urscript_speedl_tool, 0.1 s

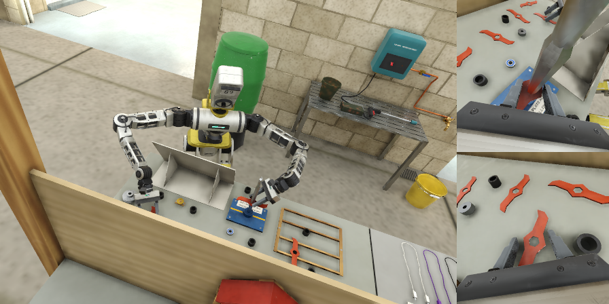R -165 1153 760, 26 68 -68, -93 0 -36, 60. L 312 1044 842, -71 68 -16, -22 0 97, 41. Base. Camera 1169, 12 66 74, 98 -18 0

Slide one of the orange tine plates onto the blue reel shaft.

speedl(in_tool([0.000, 0.000, 0.000, 0.00, 0.00, 0.00]), a=5) # right
rq_move(116) # right
speedl(in_tool([-0.129, 0.001, 0.122, 0.00, 0.00, 0.00]), a=5) # left
rq_move(183) # left
set_base([0.000, 0.000, 0.00])
